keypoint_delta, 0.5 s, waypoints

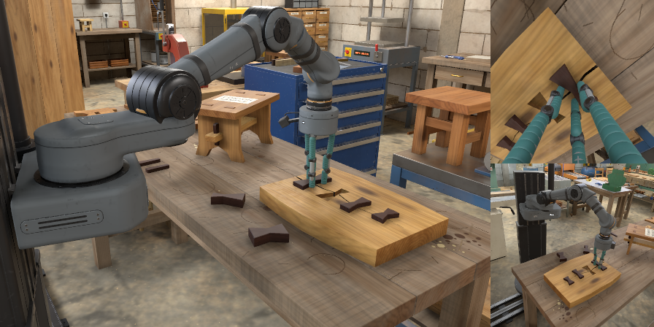R 190 477 1156, 0 100 0, -55 0 84, 33. Base. Camera 534, 0 35 94, 100 0 0

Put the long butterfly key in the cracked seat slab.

R499501501509500488495501508 B500500500
